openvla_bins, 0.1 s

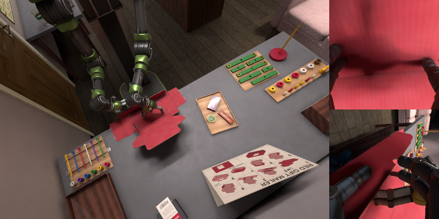R -211 -35 1100, 86 -17 49, 31 -58 -75, 37, tips 0 -27 145, 12 27 146, -12 27 146. L -77 35 1115, 14 51 85, 95 -30 2, 117, tips 0 67 146, 12 -68 146, -12 -66 147. Base. Camera 1813, -11 -41 -91

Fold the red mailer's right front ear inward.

128 127 129 128 128 128 79 128 128 128 128 128 128 128 128 128 128 128 128 128 128 128 234 128 128 128 128 128 128 128 128 128 128 128 128
